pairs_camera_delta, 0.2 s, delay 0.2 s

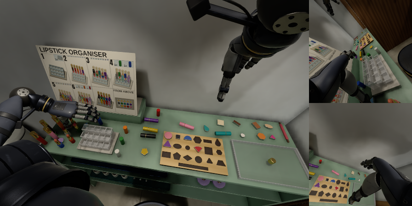R 173 -55 350, 0 66 75, 41 -68 60, 96, tips 15 -12 123, 21 106 124, 4 106 125, -13 107 122, -28 104 102. L -321 91 624, 28 59 75, -96 14 25, 96, tips 17 33 109, 21 -130 106, 4 -131 108, -13 -132 104, -31 -125 84. Base. Camera 642, 0 -66 -75

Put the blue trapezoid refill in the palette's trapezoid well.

L: position x=+15 y=-11 z=+12 rotation rx=+1.0 ry=+4.8 rz=-2.4 thumb thumb_x=-2 thumb_y=+3 thumb_z=-3 index index_x=+0 index_y=+0 index_z=+0 middle middle_x=+0 middle_y=+0 middle_z=+0 ring ring_x=+0 ring_y=+1 ring_z=+1 little little_x=+1 little_y=+0 little_z=+0 | base forward=+0 left=+0 turn_left=+0.0
